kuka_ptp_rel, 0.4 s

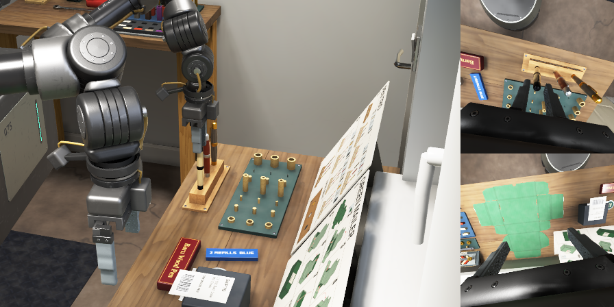R joints -20 146 30 92 -84 51 121, 458 -425 383, 0 0 -100, 0 100 0, 110. L joints 126 40 -119 125 -70 19 165, 439 278 161, 0 0 -100, 12 99 0, 27. Torso joints 672. Base. Camera 726 -1231 1022, -12 86 -50, 99 14 1

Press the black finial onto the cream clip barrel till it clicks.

L: PTP_REL {A1 -0.21, A2 -0.01, A3 -0.06, A4 -0.09, A5 0.04, A6 -0.17, A7 -0.09}
